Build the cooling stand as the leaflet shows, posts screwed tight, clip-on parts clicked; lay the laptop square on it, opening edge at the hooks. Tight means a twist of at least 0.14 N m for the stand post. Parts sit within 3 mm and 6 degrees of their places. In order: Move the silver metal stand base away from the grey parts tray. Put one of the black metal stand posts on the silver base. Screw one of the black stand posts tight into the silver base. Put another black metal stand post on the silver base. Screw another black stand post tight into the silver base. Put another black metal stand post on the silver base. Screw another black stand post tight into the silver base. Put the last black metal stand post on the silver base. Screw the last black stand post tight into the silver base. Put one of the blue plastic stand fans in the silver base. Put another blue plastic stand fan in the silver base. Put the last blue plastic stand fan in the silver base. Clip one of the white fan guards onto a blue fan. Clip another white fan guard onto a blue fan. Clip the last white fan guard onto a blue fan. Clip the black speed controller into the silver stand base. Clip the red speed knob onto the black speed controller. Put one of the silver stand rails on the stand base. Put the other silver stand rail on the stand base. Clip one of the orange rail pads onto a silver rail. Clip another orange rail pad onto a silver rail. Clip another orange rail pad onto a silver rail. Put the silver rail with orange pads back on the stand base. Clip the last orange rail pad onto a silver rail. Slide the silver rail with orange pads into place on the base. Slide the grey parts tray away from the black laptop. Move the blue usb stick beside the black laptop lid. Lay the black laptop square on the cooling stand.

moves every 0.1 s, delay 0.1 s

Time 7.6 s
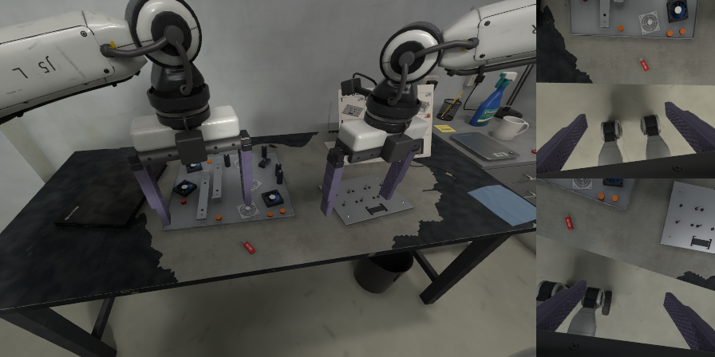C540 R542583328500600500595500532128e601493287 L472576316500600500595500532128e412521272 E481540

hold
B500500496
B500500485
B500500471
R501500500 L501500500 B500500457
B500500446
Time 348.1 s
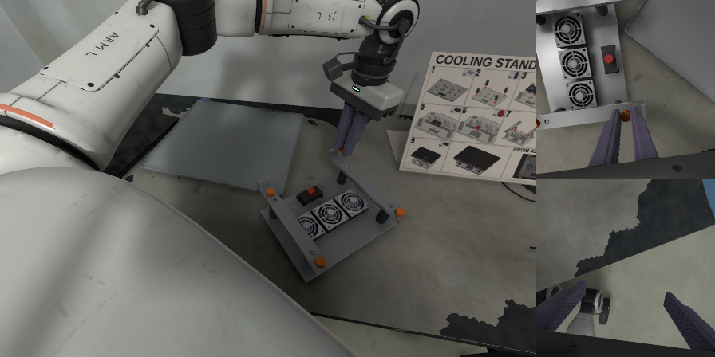C549 R606580247500600500578500438128e604490175 L544594351499600500449500586016e471519335 E539549

L500505501
hold
hold
L501505501
L501510502
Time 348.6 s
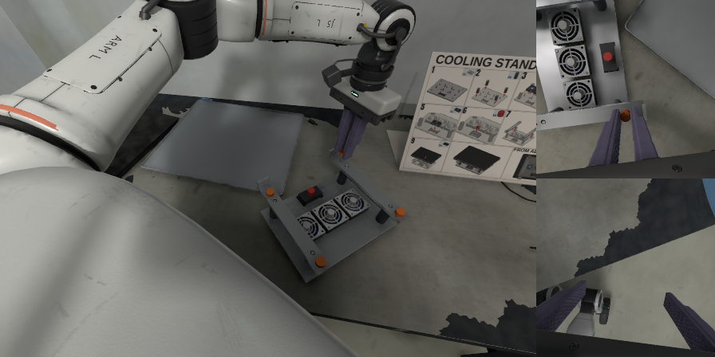C549 R606580247500600500578500438128e604490175 L544596351500600500449500586016e471521335 E539549

L501512502
L501510501
L501506500
hold
L500500500
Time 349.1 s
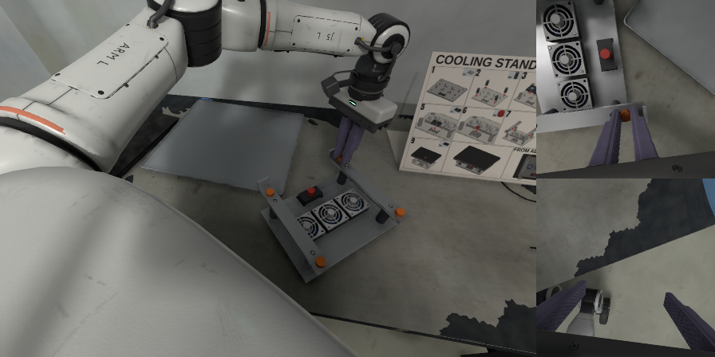C549 R606580247500600500578500438128e604490175 L544600352500600500449500586016e472523335 E539549

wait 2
L500502500
L500503500
L500504500
L500504500
L500503500
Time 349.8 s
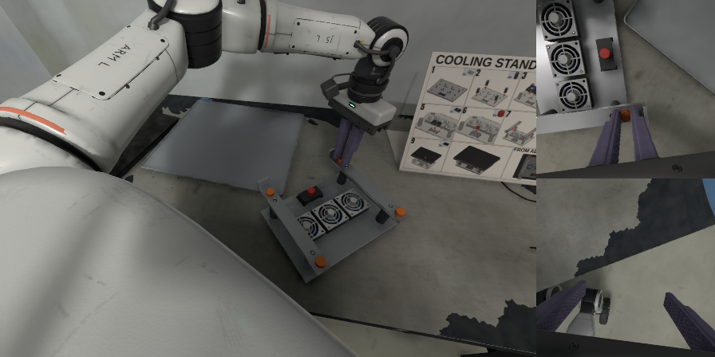C549 R606580247500600500578500438128e604490175 L544601352500600500449500586016e472523336 E539549

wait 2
L500505500
L500508500
L500511500
L500514500
hold
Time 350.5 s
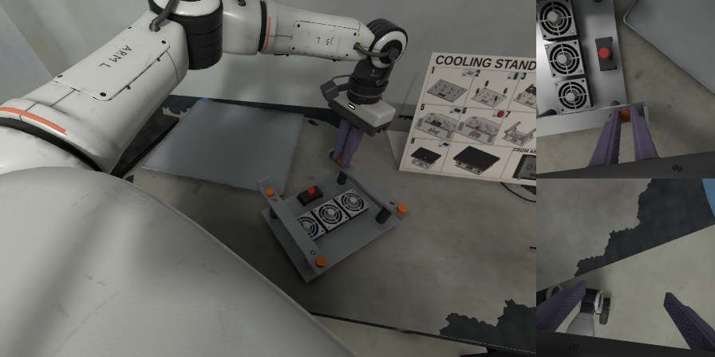C549 R607580247500600500578500438128e604490175 L545602352500600500449500586016e472524336 E539549

L499512500
L499508500
L500503500
L500502500
hold
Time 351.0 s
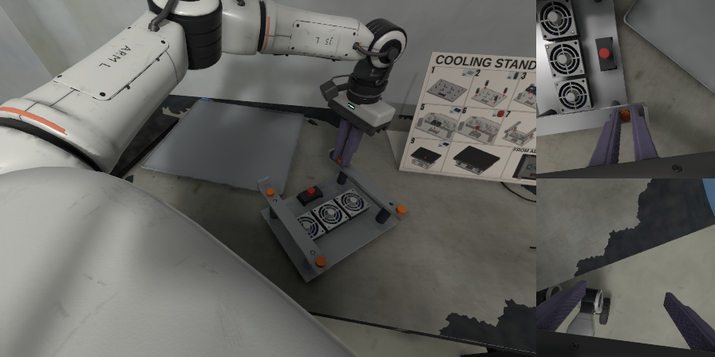C549 R606580247500600500578500438128e604490175 L544601352500600500449500586016e472524336 E539549

hold
hold
L500502500500500500510
L499502500500500500509
hold
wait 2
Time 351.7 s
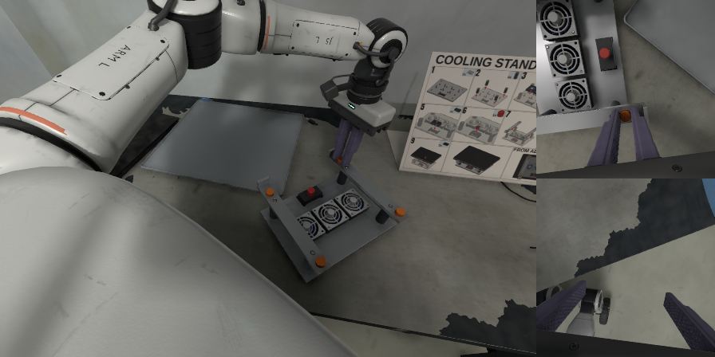C549 R606580247500600500578500438128e604490175 L544602352500600500449500586025e472524336 E539549

L500501500
L500499500
L500487500
L499473498500503500500
L491470488500513500500
L481475476500524500500
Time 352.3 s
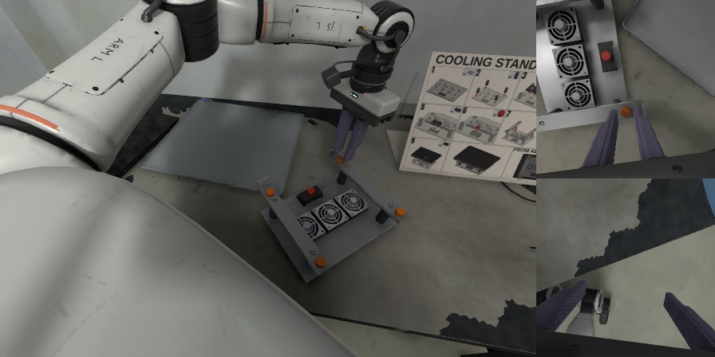C549 R606580247500600500578500438128e604490175 L543593350500600500457500590025e469519336 E539549

L476485470500530500500
L475495468500532500500
L476500469499533501500e475497503
L476501471499533501500e479497502
L477501471499533501500
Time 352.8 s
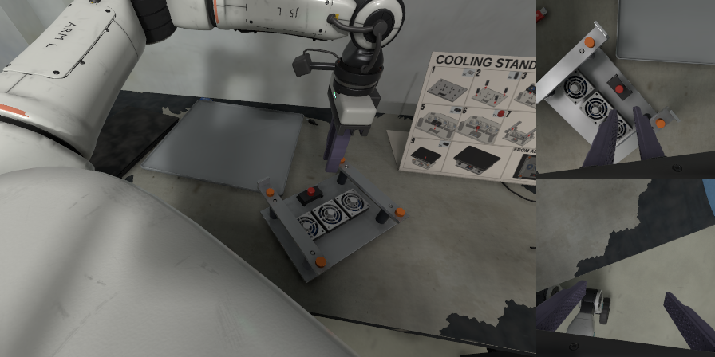C549 R606580247500600500578500438128e604490175 L529589333500600501517499599025e454516338 E539549

L477500471499533501500
L477500470499533501500
L476500469499532500500
L474500467499532500500
L474501466499530501500e485499499
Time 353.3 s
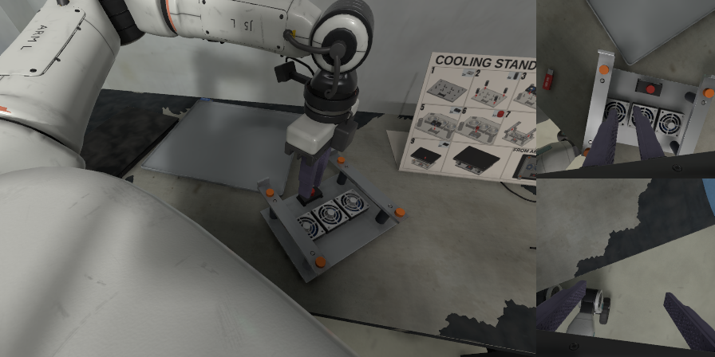C549 R606580247500600500578500438128e604490175 L516589315501600501572499569025e444517338 E539549

L479506474499522501500
L487510484499513501500
L494508493499506501500
hold
L500501500500500500500
